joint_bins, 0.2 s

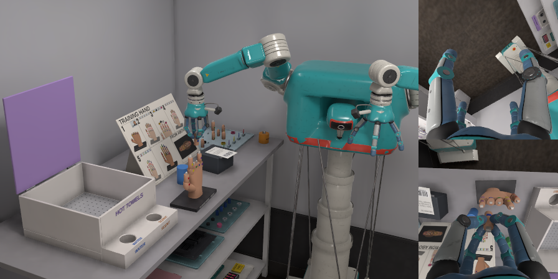R joints 126 12 130 112 64 66 145, 360 -481 247, -1 0 -100, 66 -75 0, 12, tips 0 -12 122, 13 0 123, 0 13 123, -12 0 123. L joints 102 46 -70 83 -74 101 -30, 489 148 349, 0 0 -100, 0 -100 0, 126, tips 0 73 123, 73 0 123, 0 -73 123, -73 0 123. Torso joints 463. Base. Camera 2021 205 921, -87 -33 -36, -36 93 0

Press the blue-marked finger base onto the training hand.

114 121 129 129 147 129 122 0 128 128 128 128 128 128 128 128 128 128 128 128 128 128 128 128 128 128 128 255 128 128 128 128 128 128 128 128 128 128 128 128 128 128 128 128
